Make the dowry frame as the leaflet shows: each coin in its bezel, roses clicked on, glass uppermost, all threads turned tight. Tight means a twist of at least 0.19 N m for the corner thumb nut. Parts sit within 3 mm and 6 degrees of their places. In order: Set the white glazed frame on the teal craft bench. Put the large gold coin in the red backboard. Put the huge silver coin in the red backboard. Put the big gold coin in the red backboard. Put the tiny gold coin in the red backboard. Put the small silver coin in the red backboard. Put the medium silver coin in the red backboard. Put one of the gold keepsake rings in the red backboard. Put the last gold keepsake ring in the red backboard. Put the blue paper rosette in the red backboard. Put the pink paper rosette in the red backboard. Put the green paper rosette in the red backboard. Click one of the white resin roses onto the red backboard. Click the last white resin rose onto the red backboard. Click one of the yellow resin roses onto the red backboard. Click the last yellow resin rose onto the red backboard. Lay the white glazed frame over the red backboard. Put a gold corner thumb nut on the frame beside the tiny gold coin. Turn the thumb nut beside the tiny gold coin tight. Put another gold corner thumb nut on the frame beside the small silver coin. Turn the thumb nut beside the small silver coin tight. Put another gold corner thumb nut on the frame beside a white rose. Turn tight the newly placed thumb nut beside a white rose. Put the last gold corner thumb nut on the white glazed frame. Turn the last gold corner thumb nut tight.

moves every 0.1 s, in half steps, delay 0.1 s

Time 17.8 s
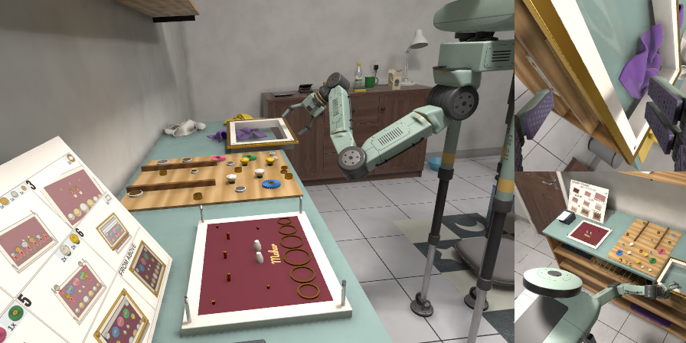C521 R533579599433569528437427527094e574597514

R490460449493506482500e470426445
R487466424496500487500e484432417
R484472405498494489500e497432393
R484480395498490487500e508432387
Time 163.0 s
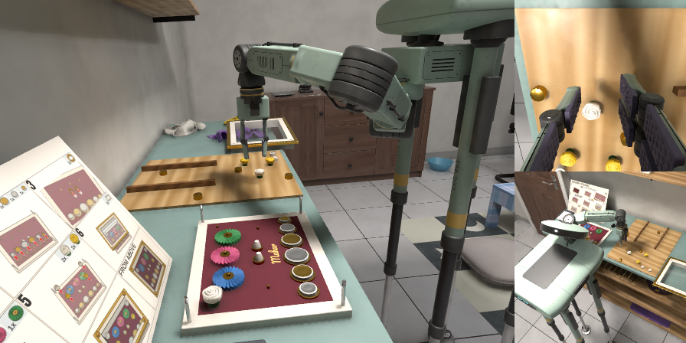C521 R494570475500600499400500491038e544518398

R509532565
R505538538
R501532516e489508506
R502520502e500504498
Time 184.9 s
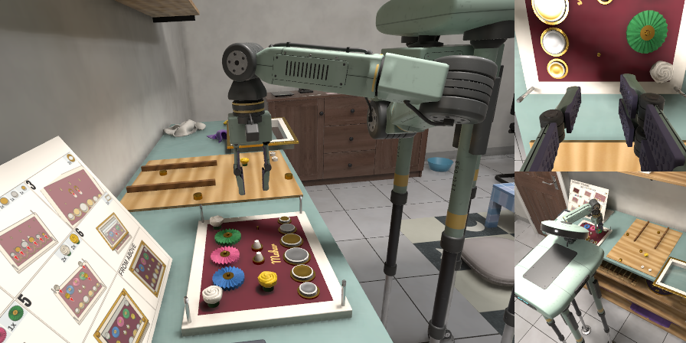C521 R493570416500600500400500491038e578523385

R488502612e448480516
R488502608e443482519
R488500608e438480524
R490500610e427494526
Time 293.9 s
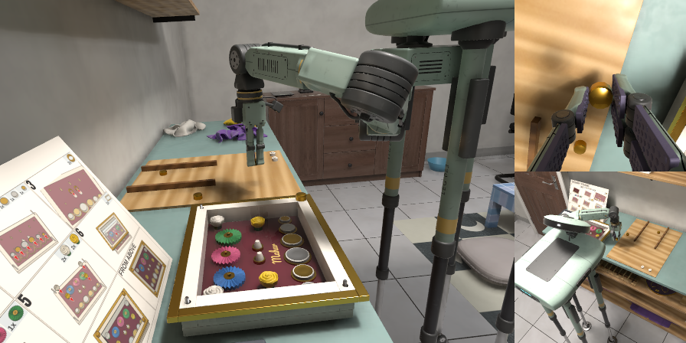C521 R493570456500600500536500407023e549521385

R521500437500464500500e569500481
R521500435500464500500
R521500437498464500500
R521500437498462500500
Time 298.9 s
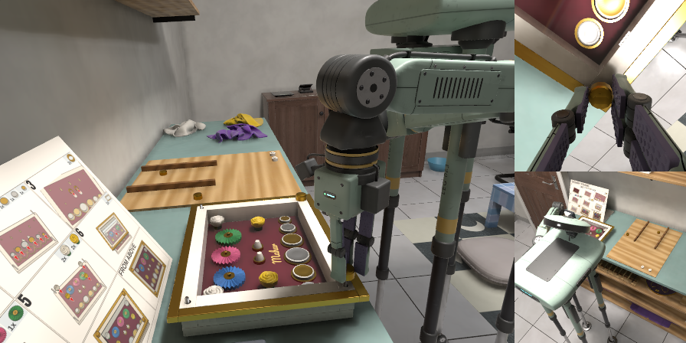C521 R527576348500600500575500566023e609525384

R500510500
R500510500
R500510500
R500510500
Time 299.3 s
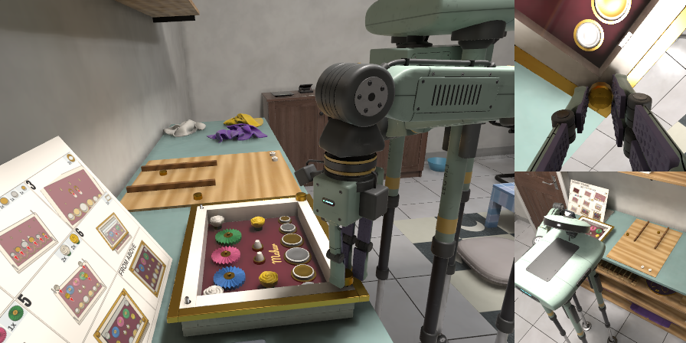C521 R527578348500600500575500566023e609527384

R500508500
R500504500
hold
hold
R500502500500544500500e500508498
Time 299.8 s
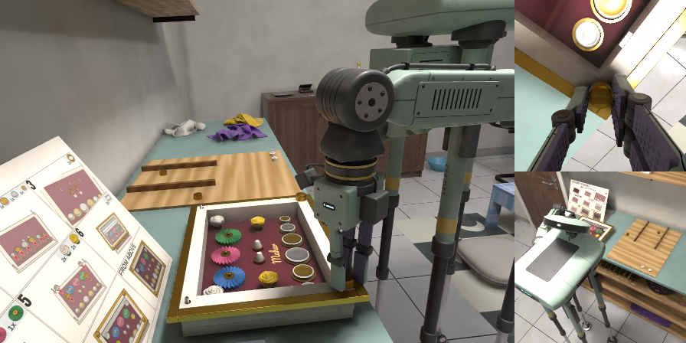C521 R527579348500600500575500566023e610527384

R500502500500588500500
R500502500500604500500e499522494
R500502500500604500500
R500502500500606500500e501518496
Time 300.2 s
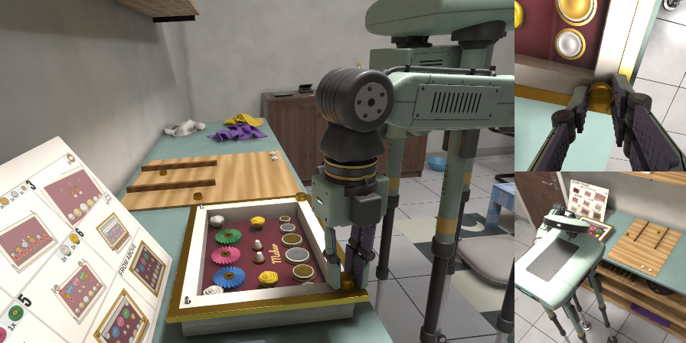C521 R527579348500600500598500522023e609530383

R500502500500606500500
R500502500500606500500e499516496
R500502500500604500500
R500502500500606500500e500514498
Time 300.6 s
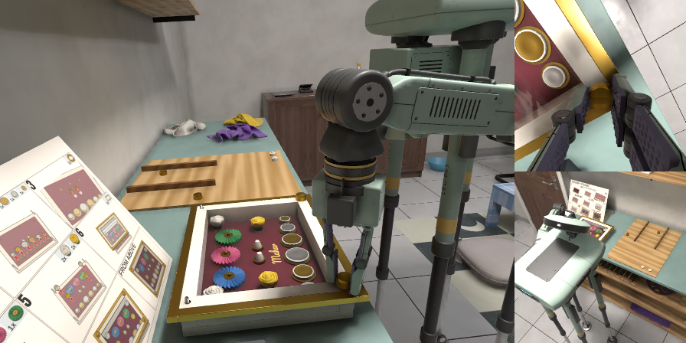C521 R527580348500600500584500446023e609534382

R500502498500608500500
R500502498500604500500e502490502
R500502498500604500500e505482505
R500502498500604500500
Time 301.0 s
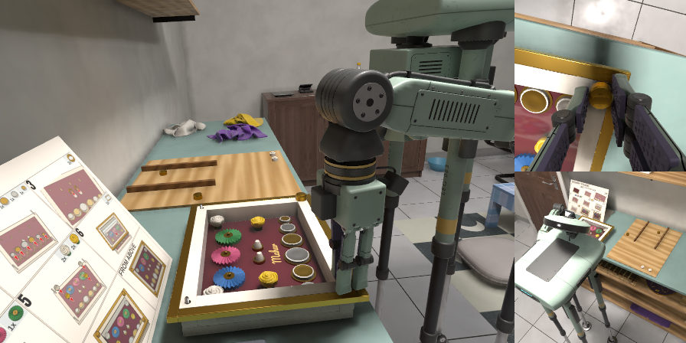C521 R527580348500600500521500402023e609536382

R500500498500604500500e500512498
R498500498500604500500e502502500
R498500498500604500500e500488502
R498500498500604500500e502490502
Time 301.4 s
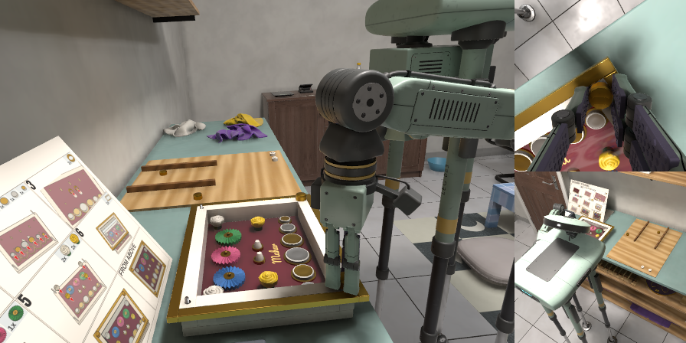C521 R527580348500600500445500416023e609536381

R498500498500604500500
R498500498500606500500e500514498
R498500498500604500500e500504500
R498500498500604500500e503484505
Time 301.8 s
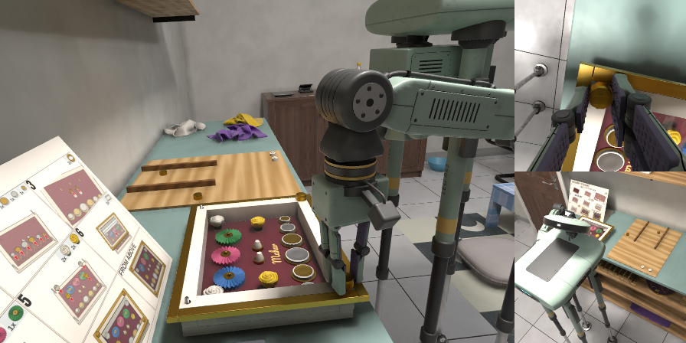C521 R527580348500600500405500470023e609536381

R498500498502604500500e502490502
R498500498500606500500e496504497
R498500500500596502510
R498500500500560502500
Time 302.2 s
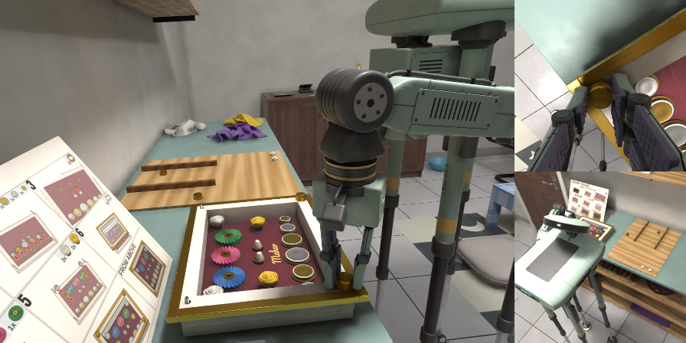C521 R527580348501600500411500546023e609535382

R498500500500524500500
hold
R500500500500492500500
R500500500500454500500e505486505
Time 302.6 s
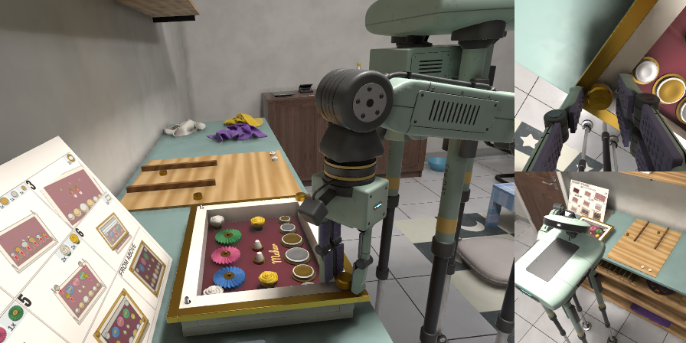C521 R527580348500600500434500575033e609537381

R500500500500414500500
R500498500500396500500e503482505
R500500500500392500500
R500500500500392500500e501482504
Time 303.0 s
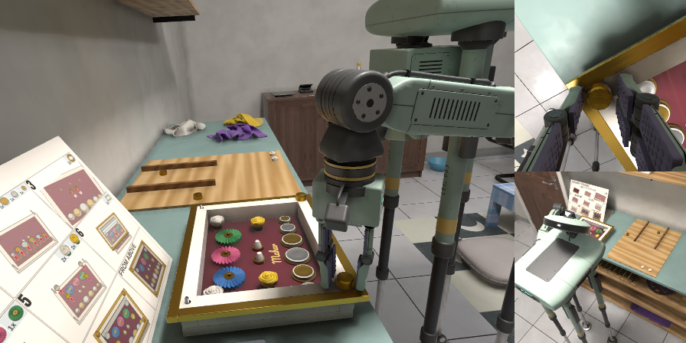C521 R527580348500600500405500532033e609534382

R500500500500392500500e503476507
R502500500500394500500
R500500500500392500500e501478506
R500500500500394500500
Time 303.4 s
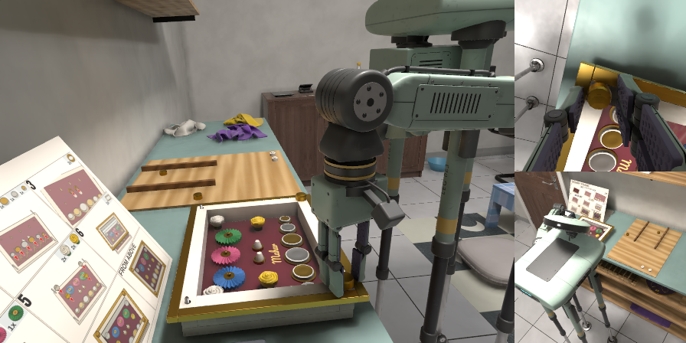C521 R527580348500600500412500453033e610530383

R500498500500392500500e500474508
R502500500500390500500
R500500498500392500500e498474508
R500500500500392500500
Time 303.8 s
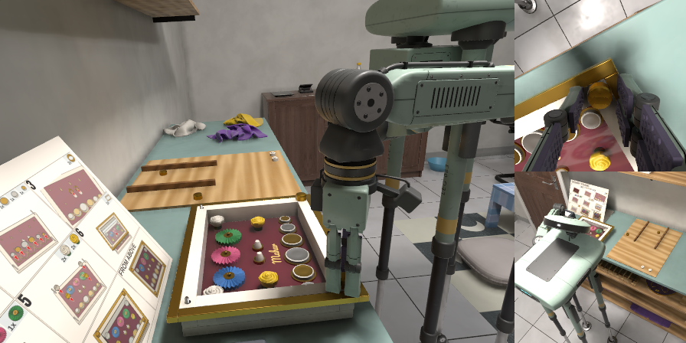C521 R527580348500600500473500404033e609525384

R500500500500390500500
R500500500500394500500e502500500
R500500500500392500500
R500500500500394500500e500502500
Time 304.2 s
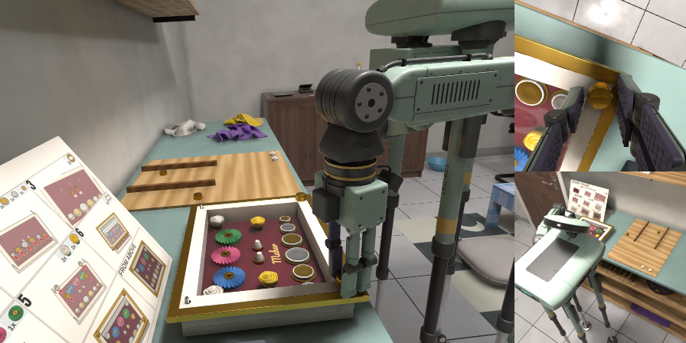C521 R527580348500600500552500414033e609522385

R500500500500394500500e502504500
R500500500500392500500
R500500500500392500500e500498500
R500500500500392500500e502504498
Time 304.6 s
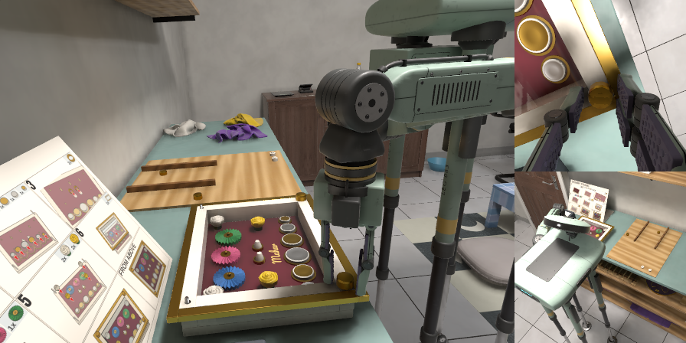C521 R527580348500600500597500477033e609522385

R500500500500394500500
R500500500500390500500e500496502
R500500500500392500500e500502500
R500500500500394500500
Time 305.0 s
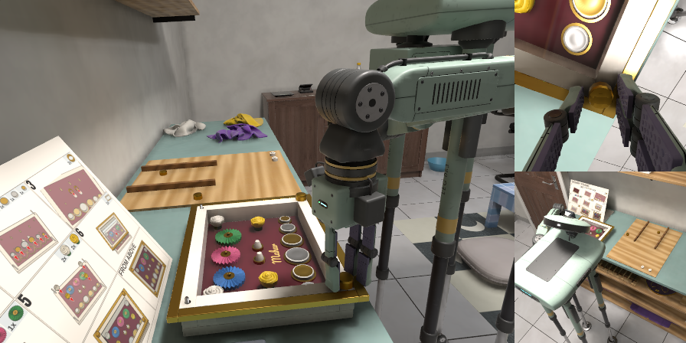C521 R527580348500600500583500555033e609521385

R500500500500398500500
R500500500500438500500
R500500500500478500500
hold
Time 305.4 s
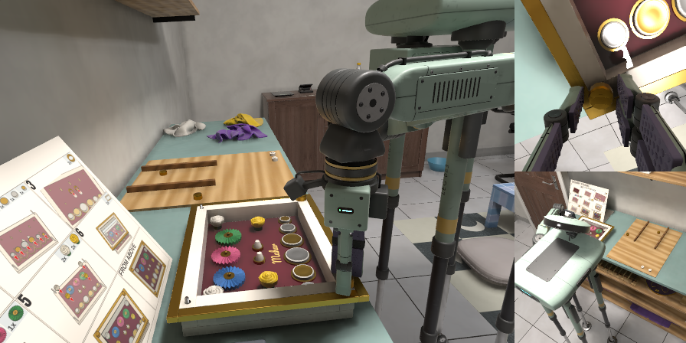C521 R527580348500600500531500595033e609520386

R500500500500500500467
hold
hold
hold
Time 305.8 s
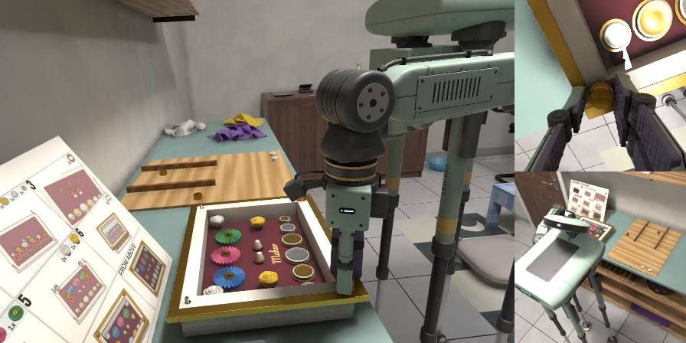C521 R527580348500600500530500596025e609520386

hold
hold
hold
hold
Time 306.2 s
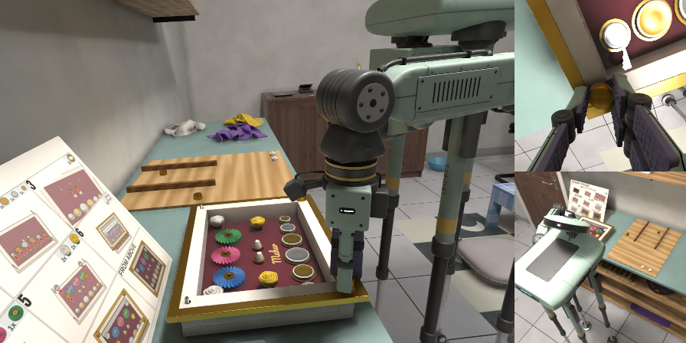C521 R527580348500600500530500596023e609520386

R500500500500546500500e500506498
R500500500500590500500
R500500500500606500500e502528490
R500500500500608500500
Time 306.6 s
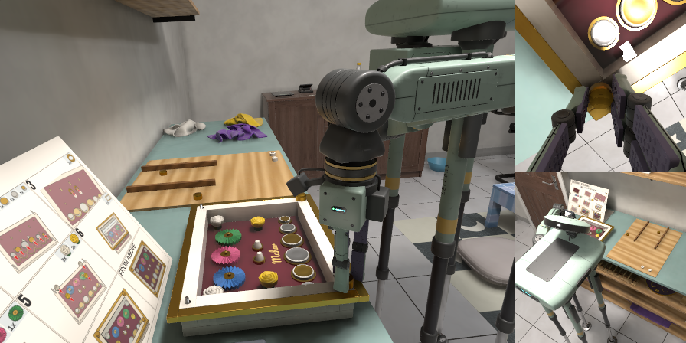C521 R527580348500600500559500581023e609522385

R500500500500606500500e500524492
R500500500500606500500
R500500500500606500500e501522494
R500500500500610500500e501516496
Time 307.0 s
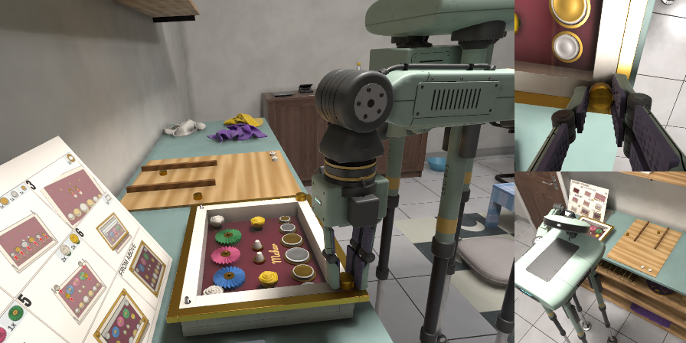C521 R527580348500600500599500514023e610528384

R500500500500606500500
R500500498500608500500e497522493
R500500498500608500500
R500500498500608500500e499516496
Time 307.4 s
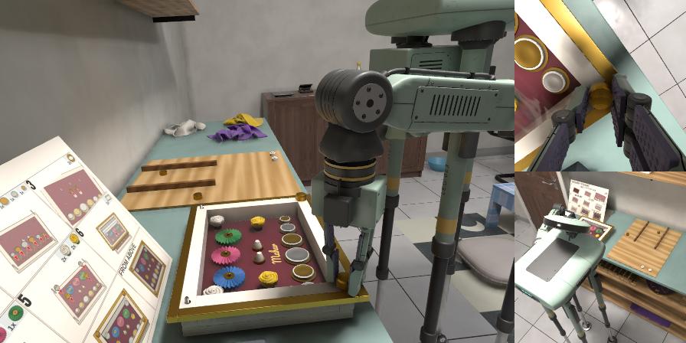C521 R527580348500600500578500437023e609532382

R500500498500610500500
R500500498500606500500e500512498
R498500498500606500500
R498500498500606500500e500490502
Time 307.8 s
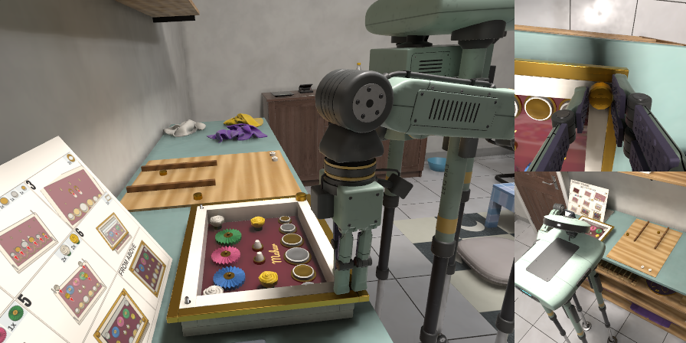C521 R527580348500600500508500400023e609536381

R498500498502608500500e501482504
R498500498500608502500
R498500498500610502500e500510498
R498500498500608500500e502502500
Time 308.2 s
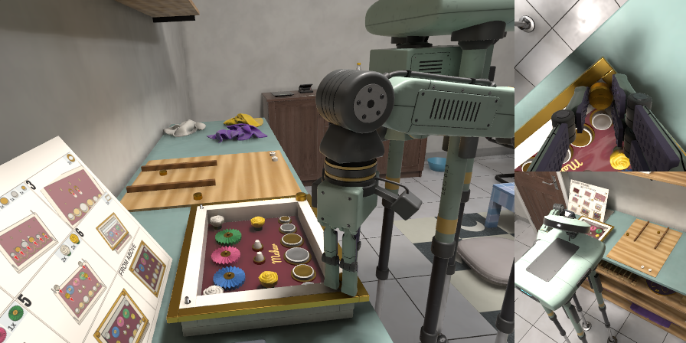C521 R527580348500600500434500425023e609536382

R498500498500606502500e500488502
R498500498500608502500e502490502
R498500500500608502500
R498500500500606502500e500512498
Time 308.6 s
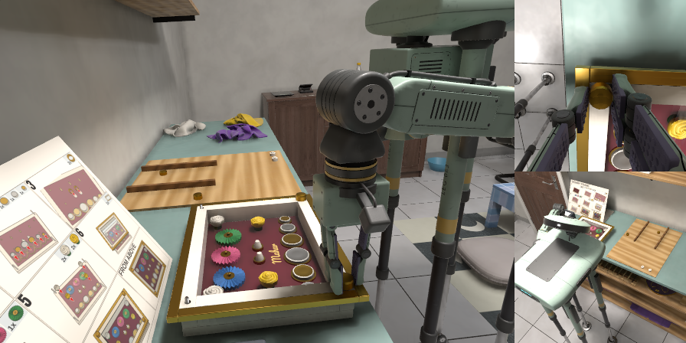C521 R527580348500600501400500497023e609535382

R498500500500608502500
R498500500500600502510
R498500500500566502500e498508498
hold
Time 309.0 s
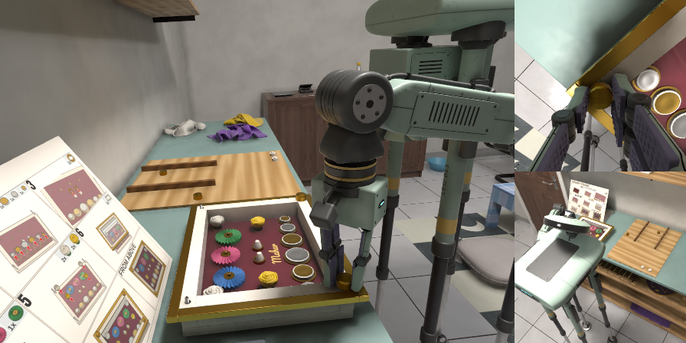C521 R527580348501600500426500568023e609538381

hold
R500500500500492500500
R500500500500454500500
R500500500500414500500e502490502
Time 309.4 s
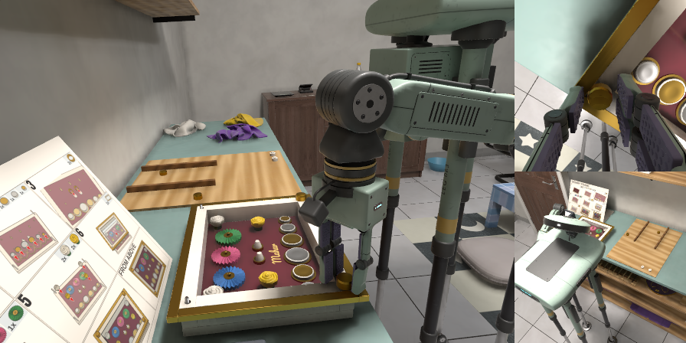C521 R527580348500600500432500574033e609538381

R500500500500398500500
R500500500500394500500e503482505
R500500500500392500500
R502500500500394500500e501480504
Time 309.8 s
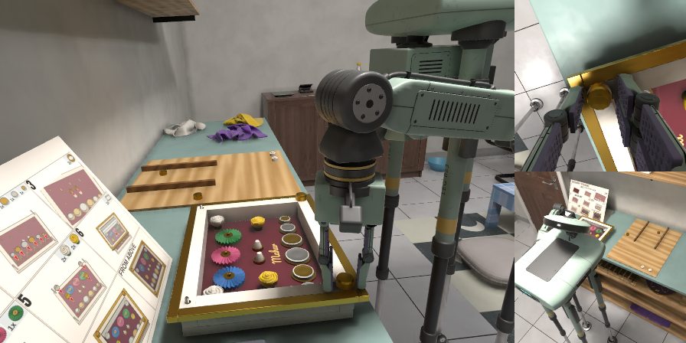C521 R527580348500600500401500512033e609536382

R500500500500392500500
R500500500500394500500e499482504
R500500500500392500500e503478507
R500498500500394500500
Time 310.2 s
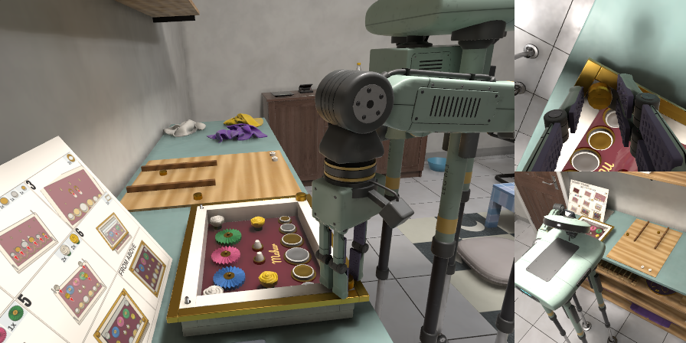C521 R527580348500600500423500436033e609532382

R500500500500392500500e501478506
R500500500500390500500
R500500500500392500500e500474508
R500500500500392500500
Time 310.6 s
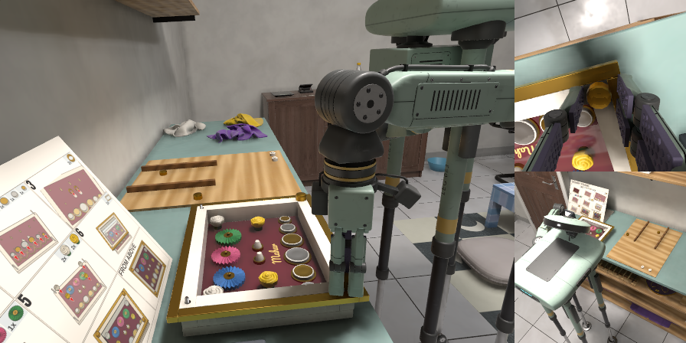C521 R527580348500600500493500400033e609527384

R500498500500392500500e500472510
R500500500500392500500
R500500500500392500500e502502500
R500500500500392500500
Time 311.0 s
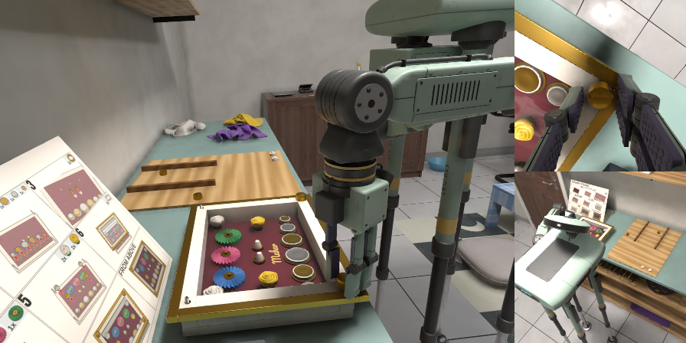C521 R527580348500600500567500426033e609521386

R500500500500392500500
R500500500500394500500e500504498
R500500500500394500500
R500500500500394500500
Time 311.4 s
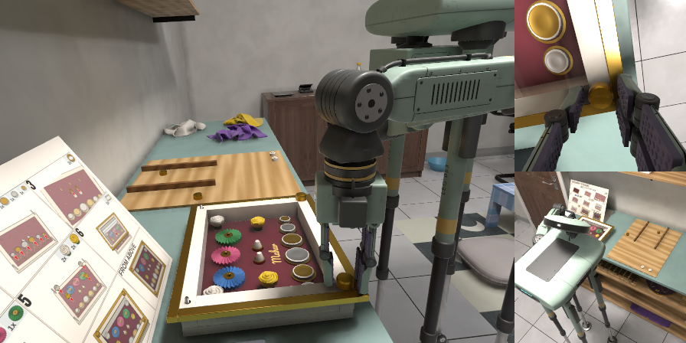C521 R527580348500600500600500498033e609522385

R500500500500392500500e500502500
R500500500500392500500
R500500500500392500500
R500500500500398500500e500504498
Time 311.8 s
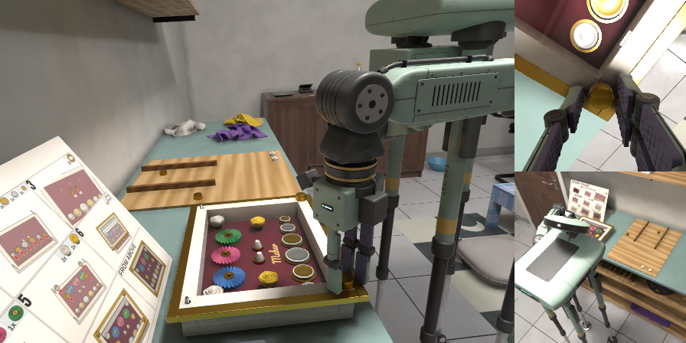C521 R527580348500600500578500563033e609522385

R500500500500440500500
R500500500500480500500
R500500500
R500500500500500500467
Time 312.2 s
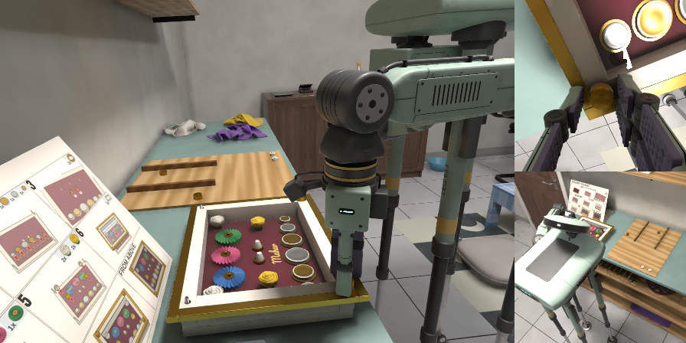C521 R527580348500600500530500595033e609522385

hold
hold
hold
hold
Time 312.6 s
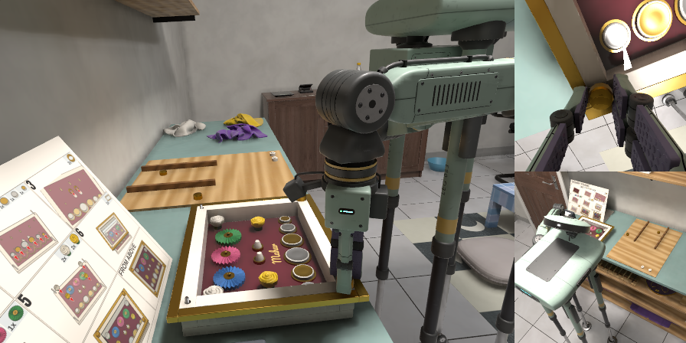C521 R527580348500600500530500595024e609522385

hold
hold
hold
R500500500500544500500
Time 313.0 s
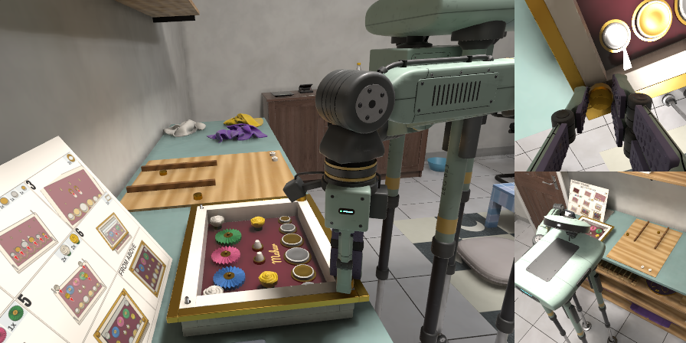C521 R527580348500600500530500595023e609522385

R500500500500590500500
R500500500500608500500e502526492
R500500500500606500500
R500500498500608500500e501522494
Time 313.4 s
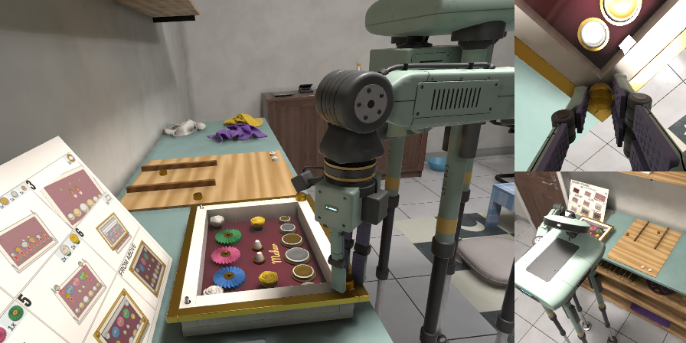C521 R527580348500600500574500567023e609527384

R500500498500608500500
R500500498500608500500e499522494
R500500498500608500500e501518496
R500500498500608500500
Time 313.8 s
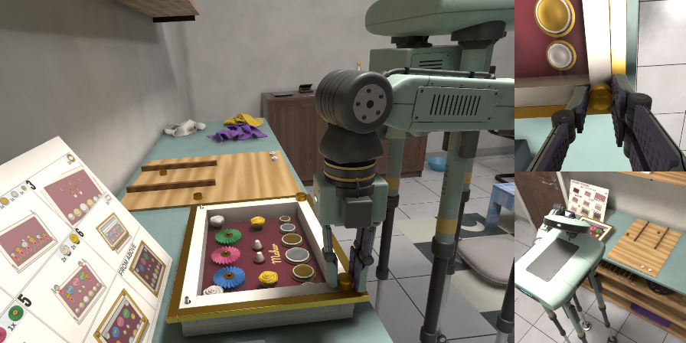C521 R527580348500600500600500493023e609532383

R500500498500606502500e499518496
R498500498500608502500
R498500498500610500500e497516495
R498500498500608500500e498510498
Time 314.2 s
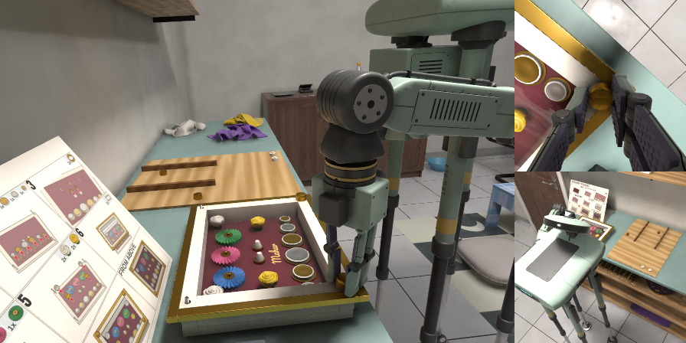C521 R527580348500600500564500423023e609536382

R498500498500606502500e503484505
R498500498500608502500e503484505
R498500498500608500500
R498500498500608500500e497516495
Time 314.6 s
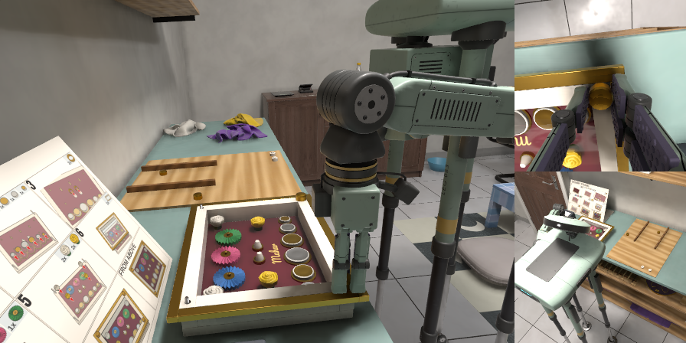C521 R527580348500600501488501401023e609535382

R498500500500610502500e498506498
R498500500500608502500e503482505
R498500500500608502500e503484505
R498500500500608502500
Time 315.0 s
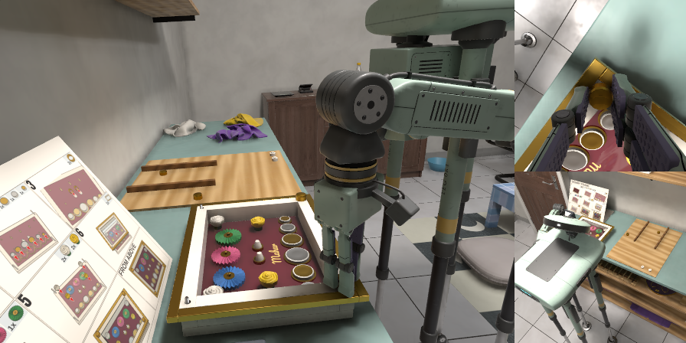C521 R527580348501600501420501440023e609535382

R498500500500606502500e499518496
R498500500500608502500e498508498
R498500500500608502500e505484505
R498500500500610502500
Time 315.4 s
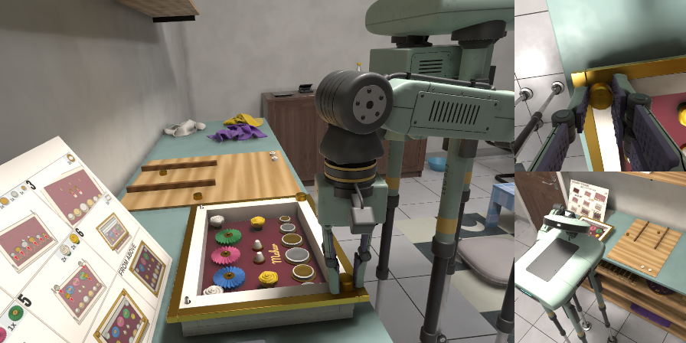C521 R527580348501600500401501516023e609537381

R498500500502600502510e504506501
R500500500502560502500
R500500500500522502500
R500500500500504500500
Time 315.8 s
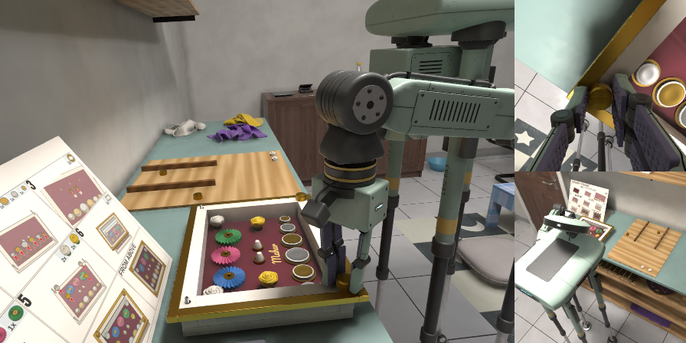C521 R527580348500600500433500574026e609536382

R500500500500492500500
R500502500500454500500
R500500500500414500500e502488502
R500500500500398500500
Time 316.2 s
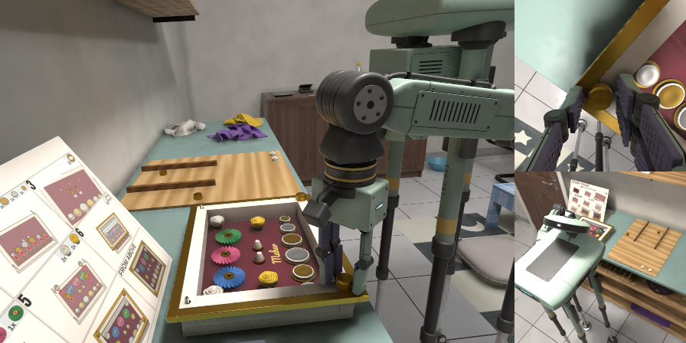C521 R527580348500600500424500565033e609536382

R500500500500392500500e501480504
R500500500500392500500
R500498500500390500500e501476506
R500500500500392500500
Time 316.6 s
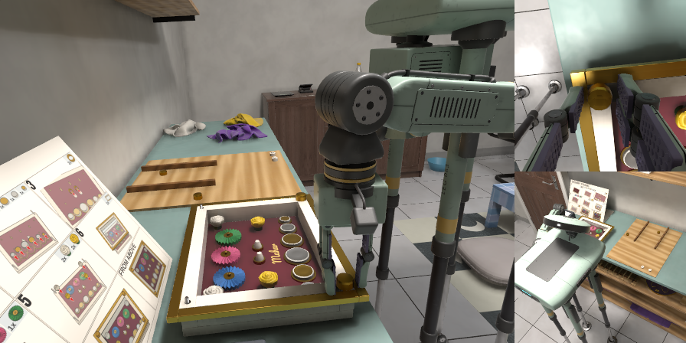C521 R527580348500600500400500492033e609532382

R502500500500392500500e501478506
R500500500500392500500e500474508
R500500500500392500500
R500500500500392500500e500476508
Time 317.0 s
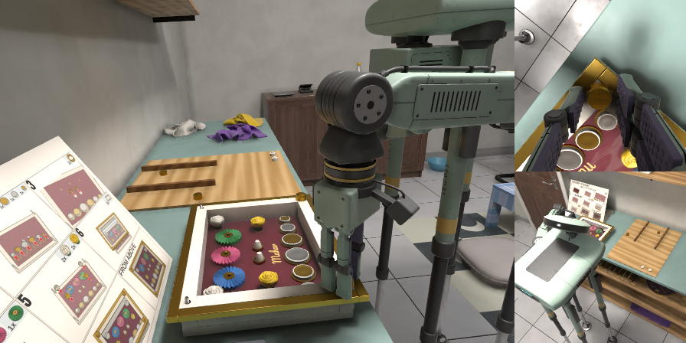C521 R527580348500600500437500422033e609527384

R500500500500392500500
R500500500500390500500e500470510
R500500500500392500500e502494502
R502498500500394500500
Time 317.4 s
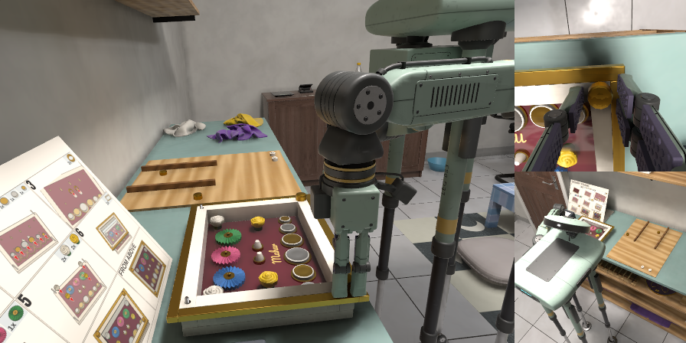C521 R527580348500600500513500401033e609522385

R500500500500394500500
R500500500500392500500e500504498
R500500500500392500500
R500500500500394500500
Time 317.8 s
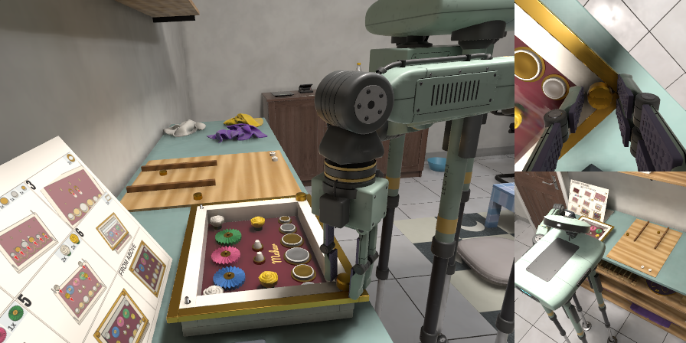C521 R527580348500600500581500441033e609522385

R500500500500394500500e500502500
R500500500500394500500
R500500500500392500500
R500500500500394500500e502506498
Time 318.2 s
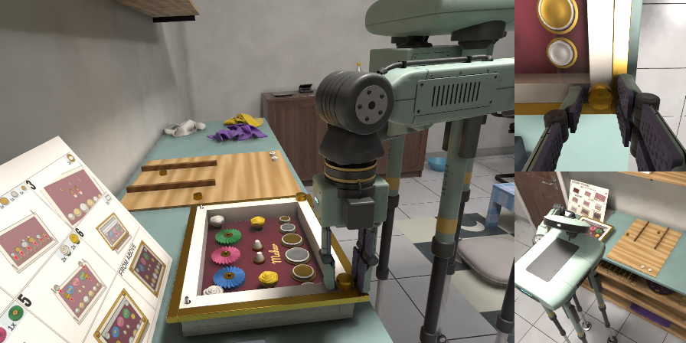C521 R527580348500600500600500508033e609522385

R500500500500390500500
R500502500500390500500
R500500500498398500500e500506498
R500498500500438500500
